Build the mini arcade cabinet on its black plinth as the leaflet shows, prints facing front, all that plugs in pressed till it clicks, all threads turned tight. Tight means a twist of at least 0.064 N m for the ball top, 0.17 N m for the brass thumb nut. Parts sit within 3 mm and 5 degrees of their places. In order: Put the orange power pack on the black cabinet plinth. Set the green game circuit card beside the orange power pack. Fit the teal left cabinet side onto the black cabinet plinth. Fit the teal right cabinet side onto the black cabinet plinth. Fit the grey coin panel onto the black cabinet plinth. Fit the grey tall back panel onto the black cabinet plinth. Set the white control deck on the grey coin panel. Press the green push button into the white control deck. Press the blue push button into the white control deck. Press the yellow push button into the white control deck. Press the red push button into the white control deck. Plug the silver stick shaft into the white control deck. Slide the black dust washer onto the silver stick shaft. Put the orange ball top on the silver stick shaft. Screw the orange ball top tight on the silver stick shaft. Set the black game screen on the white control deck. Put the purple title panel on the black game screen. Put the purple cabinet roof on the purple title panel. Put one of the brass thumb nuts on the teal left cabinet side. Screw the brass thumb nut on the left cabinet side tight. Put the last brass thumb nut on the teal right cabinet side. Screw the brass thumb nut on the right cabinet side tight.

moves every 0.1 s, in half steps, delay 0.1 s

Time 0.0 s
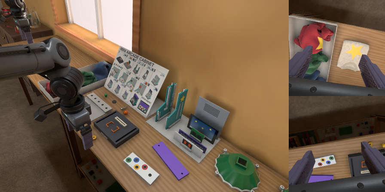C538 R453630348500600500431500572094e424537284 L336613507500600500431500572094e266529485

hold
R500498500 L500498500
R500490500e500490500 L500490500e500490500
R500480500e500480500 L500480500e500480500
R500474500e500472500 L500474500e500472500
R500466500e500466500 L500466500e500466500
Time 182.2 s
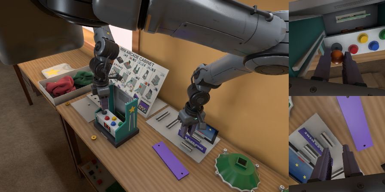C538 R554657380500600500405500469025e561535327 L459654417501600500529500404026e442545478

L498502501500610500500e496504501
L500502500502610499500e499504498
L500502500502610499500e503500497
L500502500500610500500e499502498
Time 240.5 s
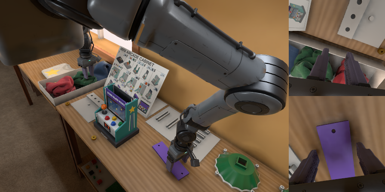C538 R545686360500600500415500447076e554553320 L423657490500600500441500419034e372533497

hold
hold
hold
R500500500500500500460
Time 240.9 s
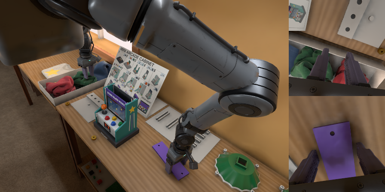C538 R544689360500600500415500447076e553555321 L423657490500600500441500419034e372533497

R500500500500500500460
R500500500500500500460
hold
R500500500500500500460
R500500500500500500460
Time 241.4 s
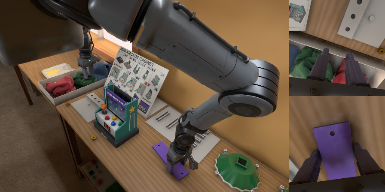C538 R544689360500600500415500447066e553555321 L423657490500600500441500419034e372533497

R500500500500500500490
R500500500500500500490
R500500500500500500490
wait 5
R500476500
R500448500
R502420499500498500500
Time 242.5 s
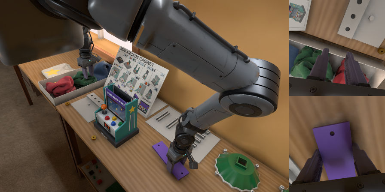C538 R544689360500600500415500447059e554554320 L423657490500600500441500419034e372533497

R502402499500496500500e519436461
R502390499500496500500e517430459
R500386500500496500500
R498384501499494503500
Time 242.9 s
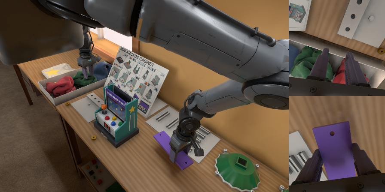C538 R545666360501600500416501445059e558541311 L423657490500600500441500419034e373532497

R499384503499494503500
R492386509500494500500
R478390517500494500500e501458489
R457406536498494501500e512468526
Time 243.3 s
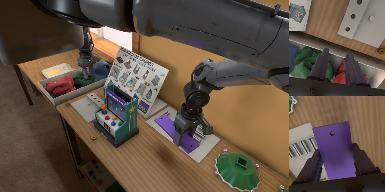C538 R544640361500600501419501441059e558529301 L423657490500600500441500419034e373532497

R439426554498494501500e520480559
R422452566501494502500e520494590
R414476573501492502500e519502614
R411490576500492500500
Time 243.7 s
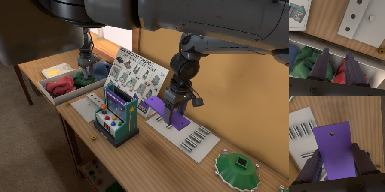C538 R533624370501600500421501438059e561524312 L423657490500600500441500419034e372533497

R409494579500494500500e499502645
R408494575501494502500e486492645
R411494576501494502500e473490641
R411496576501496502500e457486639
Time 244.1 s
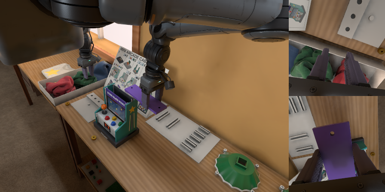C538 R513622387501600500425501434059e561524344 L423657490500600500441500419034e373533497

R412498574501496502500e449492625
R419504569500496500500e445504607
R429512560500496500500
R455524537
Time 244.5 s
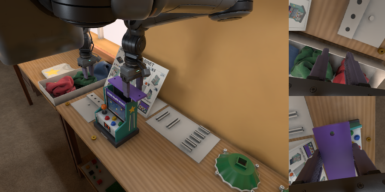C538 R492622405500600500427500431059e550523372 L423657490500600501441500419034e373532497

R482530516
R495520506
hold
hold
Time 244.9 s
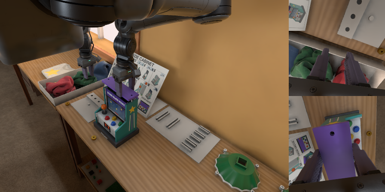C538 R486627410500600500428500430059e544528379 L423657490500600500441500419034e373532497

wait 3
R501500497
R501502497
R501504497
R502506499
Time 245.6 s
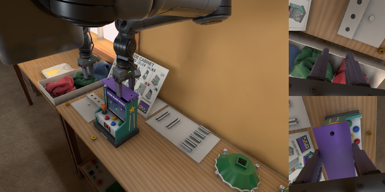C538 R486627410500600500428500430059e545528379 L423657490500600500441500419034e373532497

R500508500
R500510500
R500508500
R500508500
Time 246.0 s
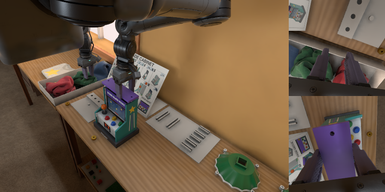C538 R486629410500600500428500430059e544529379 L423657490500600500441500419034e373532497

R500506500
hold
hold
R500510500
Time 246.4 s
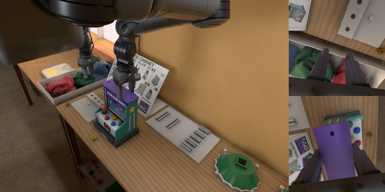C538 R486630410500600500428500430059e544530379 L423657490500600500441500419034e373532497

R500520500
R500514500
R500504500
hold
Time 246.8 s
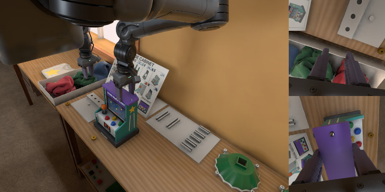C538 R486633410500600500428500430059e544532379 L423657490500600500441500419034e373532497

hold
R500500500500500500510
R500500500500500500509
hold
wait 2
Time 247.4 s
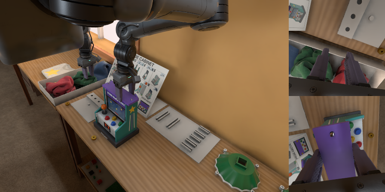C538 R486633410500600500428500430066e544532379 L423657490500600500441500419034e373532497

hold
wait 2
R506476498 L480506477500484500505
R517454493 L458514452500468500500
R546458479 L442532436500450500500
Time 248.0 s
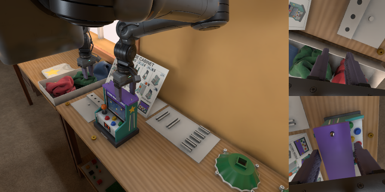C538 R486632410500600500428500430068e545531378 L423657489500600501442501418034e371533497

R575474466e548464433 L436548430499434498500
R592486459e551468415 L435558426499426498500
R596494458e549476403 L434560428500424500500
R596498458e541482401 L439560433500430500500e476544476
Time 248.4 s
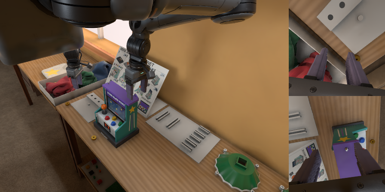C538 R498624405500600500428500430068e554523365 L409665475500600500482500402039e363538493

R595500456e532482402 L446560439500440500500e475544474
R595498456e524482402 L457554457500460500500
R598498457e518484404 L478544476499478498500
R598500459e512486410 L493524490499490498500
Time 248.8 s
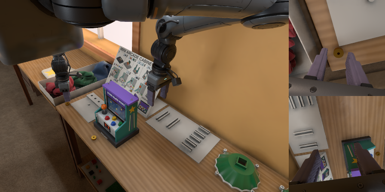C538 R522624393500600500428500430068e562519342 L395680460500600500533500406039e360548488

R594500458e505486421 L497506497
R591502461
R583508464
R564514470
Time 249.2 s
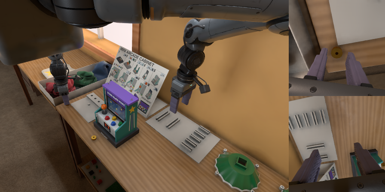C538 R543624384500600500428500430068e563516324 L394683458500600500538500407039e360550487

R542518481
R520514492
hold
R502500499
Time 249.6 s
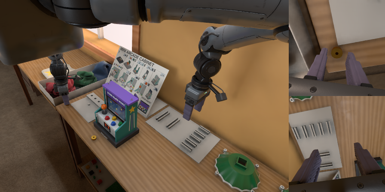C538 R554627380500600500428500430068e562518318 L394683458500600500538500407039e360550487

hold
L500502500
L500514500
L500524500
L502524499
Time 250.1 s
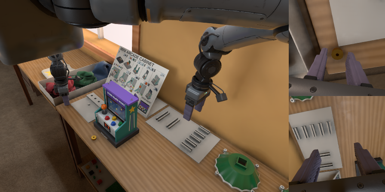C538 R554627380500600500428500430068e562518318 L394685459500600500538500407039e361551487

L502520499
hold
L500502500
hold
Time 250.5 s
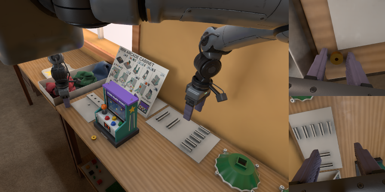C538 R554627379500600500428500430068e562518318 L394689458500600500538500407039e363554487

L500500500
L500500500501500502462
hold
hold
hold
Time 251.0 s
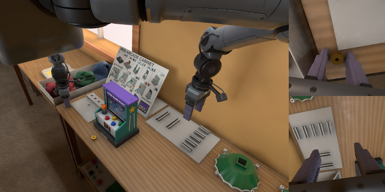C538 R554627380500600500428500430068e562518318 L394689459500600500538500407030e363554487

hold
hold
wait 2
L499476498
L501450497500498500500
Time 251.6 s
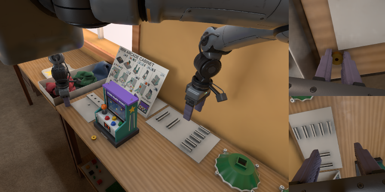C538 R554627379500600500428500430068e562518318 L394688458500600500538500407022e364554487

L504424501500492500500
L513406496500486500500
L529398491500482500500
L545400484500480500500
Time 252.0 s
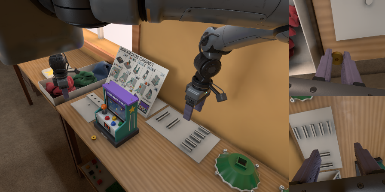C538 R554627380500600500428500430068e562518318 L397670458500600500545500411022e355544488

L564410476500476500500
L577422472500474500500e549502522
L589434468498472501500
L594440466499472503500
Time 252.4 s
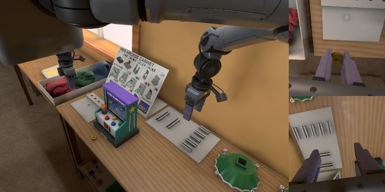C538 R554627379500600500428500430068e562518318 L411651452501600500561500420022e357539490

L596444464501472502500
L596446466500472500500
L596446466500472500500e644494518
L596446466501474502500e664458516
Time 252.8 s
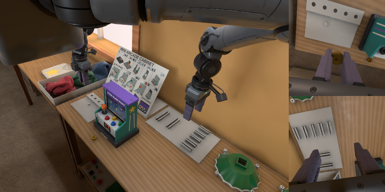C538 R554627379500600500428500430068e562518318 L433638444500600500576499435022e381545496

L596444466501476502500e667428505
L594448465500476500500e650420489
L588458466498480501500e621430477
L579470471498486501500e590454472
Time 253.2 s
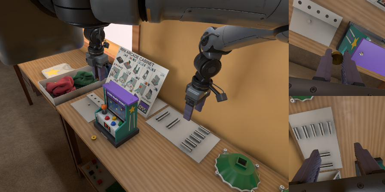C538 R554627380500600500428500430068e562518318 L454626437500600500587500450022e417531496

L553496481500492500500
L524518490500496500500
L507518496
hold
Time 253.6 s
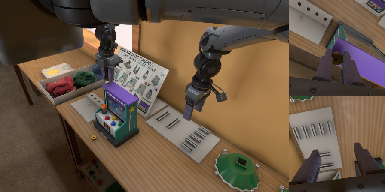C538 R554627379500600500428500430068e562518318 L463626433499600500589501455022e430527491

hold
hold
L500502500499500498500
L503504501
L501506502
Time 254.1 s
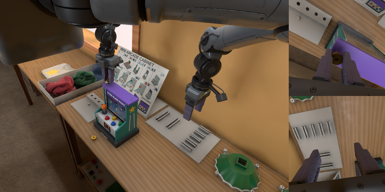C538 R554627380500600500428500430068e562517318 L464627433500600500589500455022e430528491

L500508500
L499510498
L500510500
L500506500
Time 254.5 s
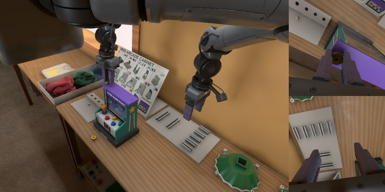C538 R554627380500600500428500430068e562517318 L464628433500600500589500455022e430529491

hold
hold
L502502499499548498505
L502502499499598498500
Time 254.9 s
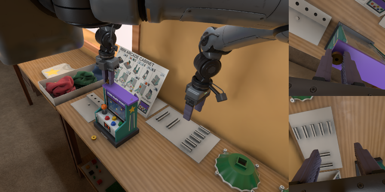C538 R554627380500600500428500430068e562517318 L464629433500600500589500455022e430530491

L501502497499616498500e513476496
L501502497499618498500
L501502497499616498500
L501502497499616498500
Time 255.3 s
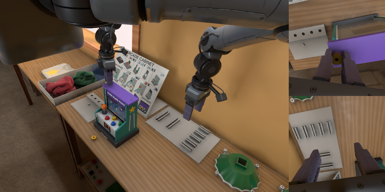C538 R554627380500600500428500430068e562517318 L464629433500600500528500404022e433525490

L501502497499616498500e513478494
L502502499499616498500
L502502499499616498500
Re498500501 L502502499501616497500e518474490
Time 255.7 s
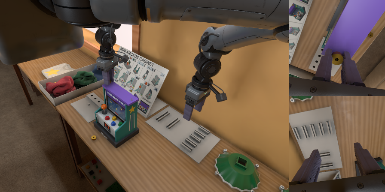C538 R554627380500600500428500430068e562517318 L464629433500600499452500412022e435520489

L502502499501616497500
L502502499501616497500
L502502499501616497500e506496498
L502502499499608498500
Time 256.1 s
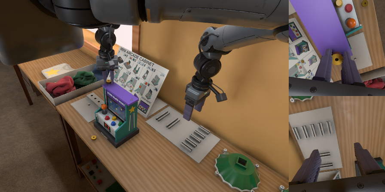C538 R554627380500600500428500430068e562517318 L464629433500600499400500493022e439515487

L502502499500568500500
Le502504499
hold
L502502499499500498500
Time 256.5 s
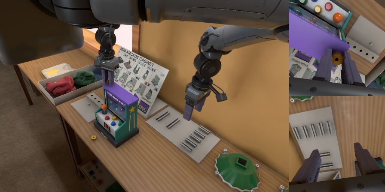C538 R554627380500600500428500430068e562517318 L463629433500600499410500544022e439514487

hold
hold
L500500500500500500500
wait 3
L502500499500492500510
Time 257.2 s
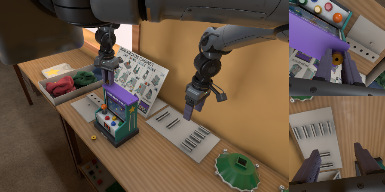C538 R554627380500600500428500430068e562517318 L463629433500600499410501545022e439515487

L502502499500478500509
L502502499500442500500
L502502499500406500500
L502502499500390500500
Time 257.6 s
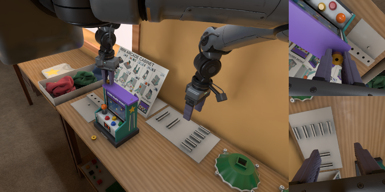C538 R554627380500600500428500430068e562517318 L464629433500600499405500532022e438516488

L500500500500386500500
L501500502500386500500e487520506
L500500500500388500500
L500500500500388500500
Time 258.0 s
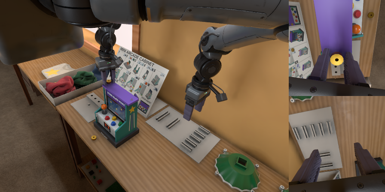C538 R554627380500600500428500430068e562517318 L464629433501600500419500441031e435522490

L500500500498386501500
L501500502498386501500e487518504
L500500500500388500500
L500500500501388502500
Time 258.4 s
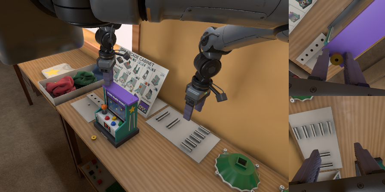C538 R554627380500600500428500430068e562517318 L464629433501600499482499402031e431527491

L500500500499386503500
L500500500500386500500
L498500501500388500500e490516501
L498502501500388500500e502496499
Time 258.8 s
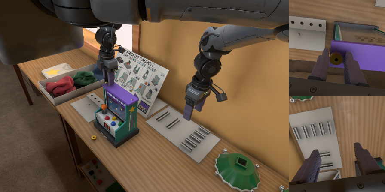C538 R554627380500600500428500430068e562517318 L464629433500600499572499431031e429532491

L501500502500386500500e506490498
L500500500498388501500
L497500499499388503500e496508501
L500500500499388503500e508492498
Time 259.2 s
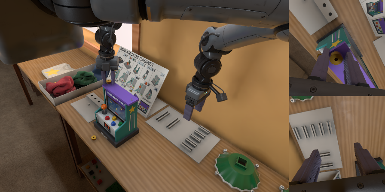C538 R554627380500600500428500430068e562517318 L464629433501600499599499510031e428532492

L502498499500388500500
L500500500500386500500e497506499
L497502499498386501500e504490499
L500500500498388501500
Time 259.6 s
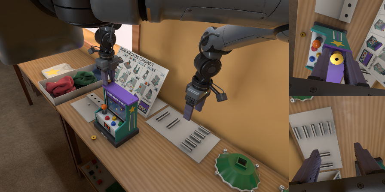C538 R554627380500600500428500430068e562517318 L463629433501600499556500583031e428532491

L500500500499396503500
L499500498501434502500e498510501
hold
L500500500500498500500
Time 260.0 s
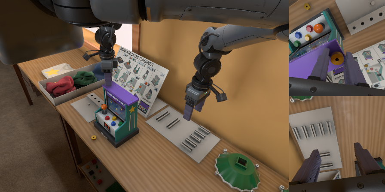C538 R554627379500600500428500430068e562517318 L464629433500600499488501599031e428533491

hold
L500500500500502500496
L500500500500506500500
L500500500500520500496
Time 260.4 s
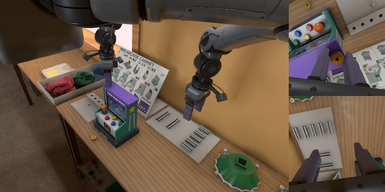C538 R554627380500600500428500430068e562517318 L464629433500600499488501599031e428533491

L500500500500558500496
L500500500500594500500e511478501
L501500502499608498496
L501500502501612497500
